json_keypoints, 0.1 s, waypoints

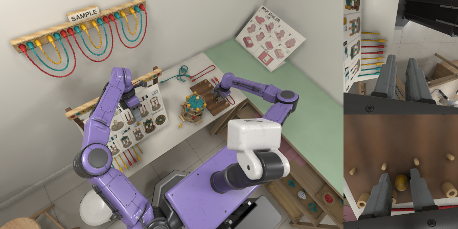R 415 -520 29, 0 0 -100, 100 1 0, 30. L 470 68 312, -50 1 -87, -87 2 50, 19. Base. Camera 122 215 1096, 31 -33 -89, -59 -80 9
{"right": {"points": [414.8, -519.8, 149.0, 389.7, -520.1, 29.0, 440.0, -519.7, 29.0]}, "left": {"points": [530.0, 65.8, 416.4, 453.5, 67.9, 322.0, 487.0, 67.1, 302.7]}, "base": [0.0, 0.0, 0.000]}

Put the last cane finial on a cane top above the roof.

{"right": {"points": [414.7, -520.1, 148.8, 398.1, -520.3, 28.8, 431.4, -519.7, 28.9]}, "left": {"points": [530.6, 65.2, 416.3, 453.4, 67.5, 322.5, 486.7, 66.7, 303.0]}, "base": [0.0, 0.0, 0.001]}
